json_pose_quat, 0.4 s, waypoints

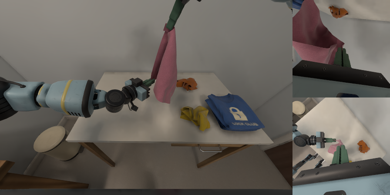R 578 -78 1235, 38 23 -90, 82 -53 21, 2. L 595 -27 1004, 72 -69 -7, 69 72 -2, 2. Base. Head 0 46. Camera 201 0 1293, 70 0 -72, 0 -100 0
{"right": {"position": [0.578, -0.078, 1.235], "rotation": [0.004, -0.844, -0.486, -0.227], "gripper": 0.002}, "left": {"position": [0.595, -0.027, 1.004], "rotation": [0.629, 0.269, 0.682, -0.260], "gripper": 0.002}, "base": [0.000, 0.000, 0.000], "head": [0.000, 0.801]}

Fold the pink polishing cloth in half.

{"right": {"position": [0.577, -0.079, 1.231], "rotation": [-0.001, -0.822, -0.524, -0.223], "gripper": 0.003}, "left": {"position": [0.594, -0.019, 1.005], "rotation": [0.609, 0.303, 0.678, -0.280], "gripper": 0.000}, "head": [-0.001, 0.801]}
